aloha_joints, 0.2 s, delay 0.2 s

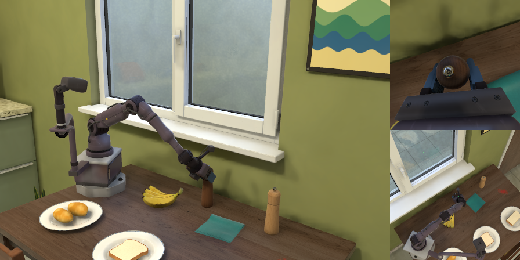R joints 33 57 13 79 52 46 -116, 533 -102 140, 46 57 -68, 78 -62 0, 45. Camera 680 -1630 802, -13 95 -28, 99 14 2
[0.578, 0.997, 0.233, 1.381, 0.902, 0.810, -2.021, 0.48]

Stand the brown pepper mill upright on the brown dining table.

[0.580, 0.996, 0.233, 1.382, 0.901, 0.811, -2.022, 0.85]
